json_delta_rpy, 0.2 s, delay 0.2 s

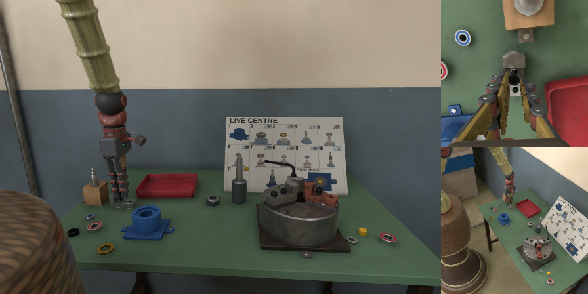R 586 104 812, 0 0 -100, 100 9 0, 15. Base. Camera -81 -373 1168, 93 22 -28, 23 -97 -1

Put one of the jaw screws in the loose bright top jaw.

{"arm": {"position": {"x": -0.2, "y": 0.3, "z": -1.8}, "grip": 0.07}}
